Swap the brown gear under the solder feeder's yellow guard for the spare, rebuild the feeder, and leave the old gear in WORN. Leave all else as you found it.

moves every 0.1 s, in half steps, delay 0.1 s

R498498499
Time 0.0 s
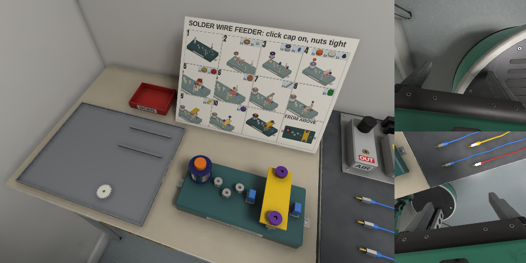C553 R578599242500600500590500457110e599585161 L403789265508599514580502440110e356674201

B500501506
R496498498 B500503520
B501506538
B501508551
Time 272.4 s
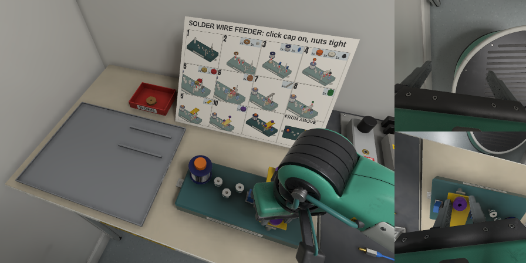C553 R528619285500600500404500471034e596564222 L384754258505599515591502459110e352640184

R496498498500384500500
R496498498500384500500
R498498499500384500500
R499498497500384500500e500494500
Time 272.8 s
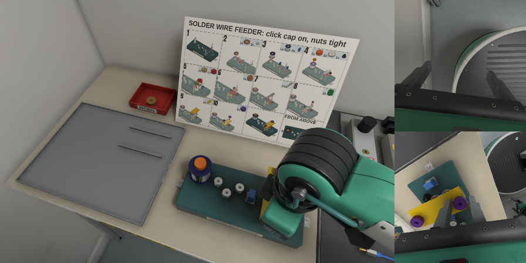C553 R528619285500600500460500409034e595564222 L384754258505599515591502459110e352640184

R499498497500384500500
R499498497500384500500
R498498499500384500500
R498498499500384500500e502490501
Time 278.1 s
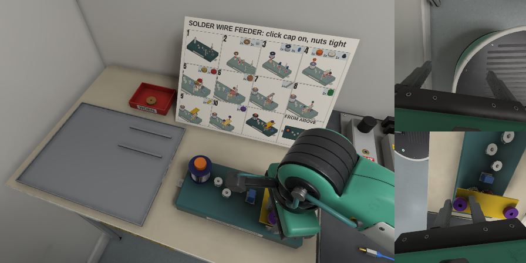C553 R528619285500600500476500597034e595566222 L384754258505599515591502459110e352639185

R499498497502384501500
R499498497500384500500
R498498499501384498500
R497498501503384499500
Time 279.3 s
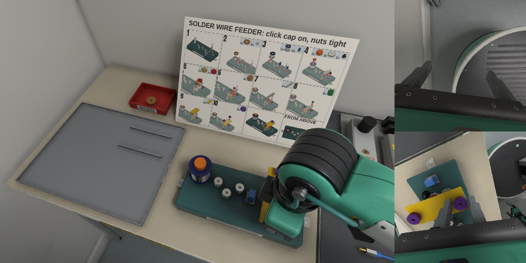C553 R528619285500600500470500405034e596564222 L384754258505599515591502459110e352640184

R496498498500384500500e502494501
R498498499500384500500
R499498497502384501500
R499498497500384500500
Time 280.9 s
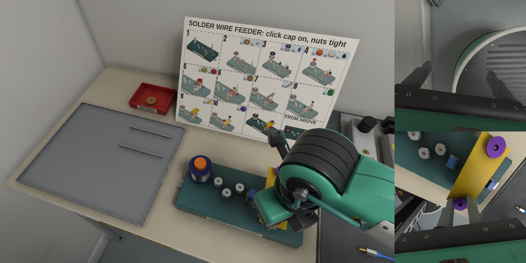C553 R528619285500600500595500530025e596562222 L384754258505599515591502459110e352640184

R496498498500602500500e499498502
R496498498500612500500
R496498498500616500500
R496498498500616500500
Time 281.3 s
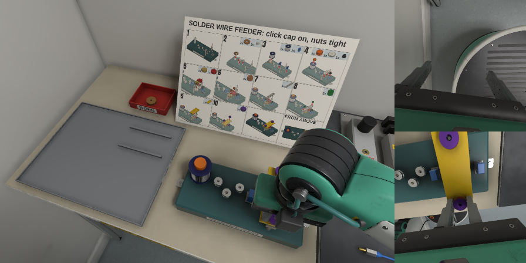C553 R528619285500600500592500461025e596562222 L384754258505599515591502459110e352639184

R496498498500616500500
R496498498500616500500e500502500
R496498498500616500500
R496498498500616500500
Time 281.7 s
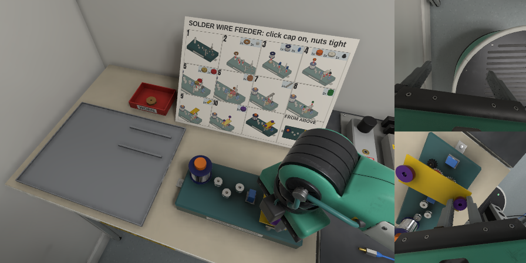C553 R528619285500600500530500404025e596563222 L384754258505599515591502459110e352639184

R496498498500616500500e500502500
R496498498500616500500
R496498498500616500500
R496498498500616500500
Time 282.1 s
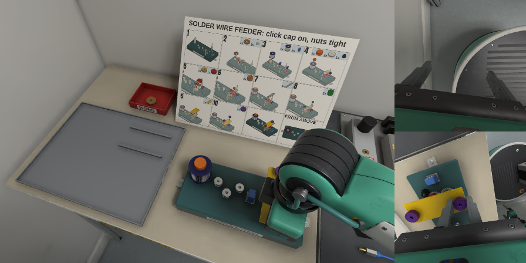C553 R528620285500600500438500422025e595564222 L384754258505599515591502459110e352639185

R496498498500616500500e499500502
R496498498500614500500
R496498498500616500500
R496498498500618500500
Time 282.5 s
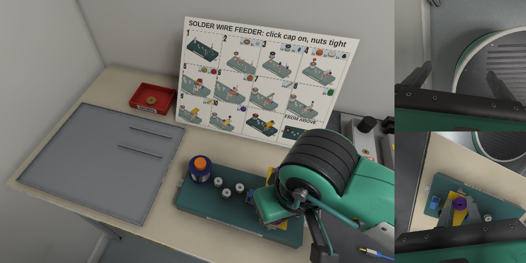C553 R528620285500600500400500497025e595565222 L384754258505599515591502459110e352639184

R496498498500616500500e499500502
R496498498500614500500
R496498498500614500500
R496498498500618500500
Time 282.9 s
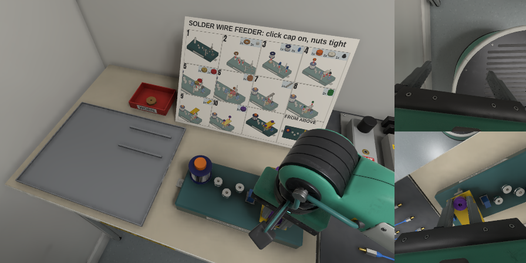C553 R528620285500600500433500574025e595566221 L384754258505599515591502459110e352639185

R496498498500616500500e499502502
R496498498500602500500
R496498498500578500500
R496498498500546500500
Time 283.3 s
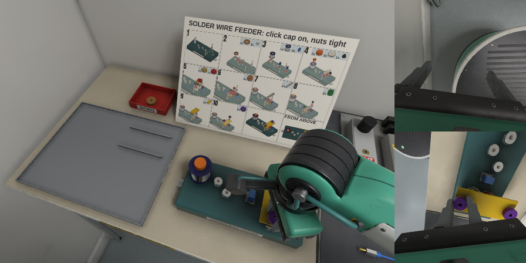C553 R528620285500600500506500600025e595566222 L384754258505599515591502459110e352639184

R496498498500520500500
hold
hold
R496498498500498500510
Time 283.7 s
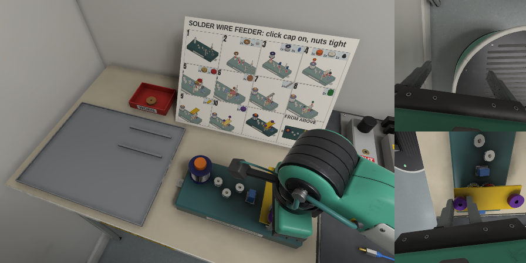C553 R528620285500600500520500598025e595567222 L384754258505599515591502459110e352639184

R496498498500498500509
hold
hold
R498498499500494500500
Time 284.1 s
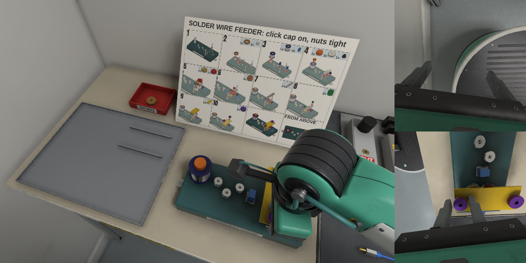C553 R528620285500600500520500598034e595567222 L384754258505599515591502459110e352639184

R498498499500466500500
R498498499500434500500
R498498499500408500500e503492499
R498498499500394500500
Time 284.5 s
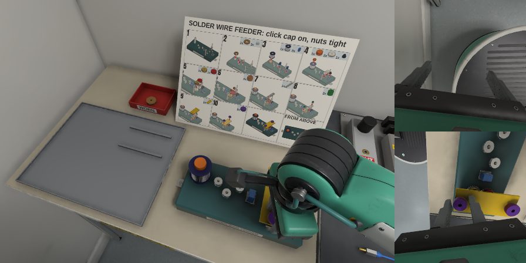C553 R528620285500600500494500600034e595567222 L384754258505599515591502459110e352639184

R498498499500386500500
R498498499500384500500
R498498499502384501500
R497498497502384501500e501492498
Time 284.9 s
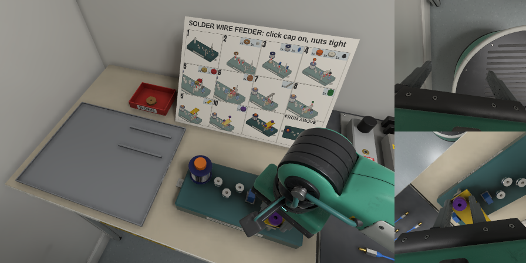C553 R528620285500600499416500555034e595566222 L384754258505599515591502459110e352639185

R497498497500384500500
R498498499500386500500
R498498499500384500500
R498498499502384501500
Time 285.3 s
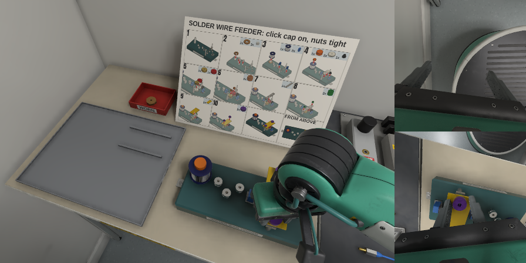C553 R528620285500600499404500472034e595565222 L384754258505599515591502459110e352639185

R498498499502382501500e500494500
R499498497500384500500
R499498497501384498500
R496498498500384500500e501492503
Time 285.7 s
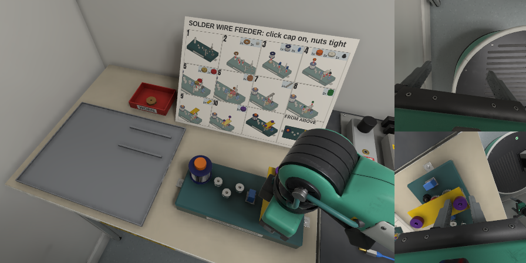C553 R528620285500600500460500408034e595564222 L384754258505599515591502459110e352639185

R496498498500384500500
R498498499500386500500
R499498497500384500500
R499498497500384500500
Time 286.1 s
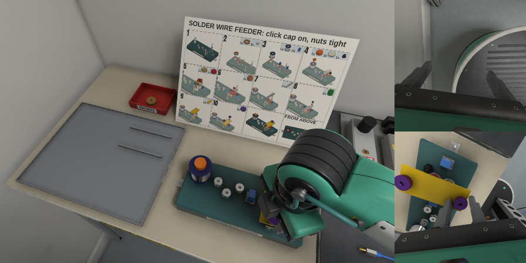C553 R528620285500600500544500410034e596563222 L384754258505599515591502459110e352639184

R498498499500384500500
R498498499500384500500e502492501
R498498499500384500500
R497498497500390500500
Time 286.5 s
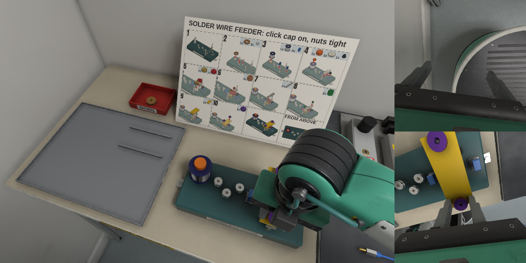C553 R528620285500600500597500476034e596562222 L384754258505599515591502459110e352640184

R497498497500410500500
R498498499502438501466
R498498499502468501500
R496498498500490500500
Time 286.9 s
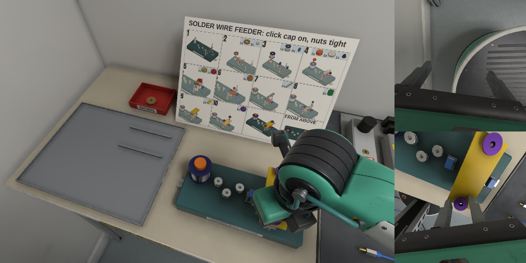C553 R528620285500600500594500533025e596562222 L384754258505599515591502459110e352640184

hold
R496498498500506500500
R496498498500532500500
R496498498500564500500e499498502
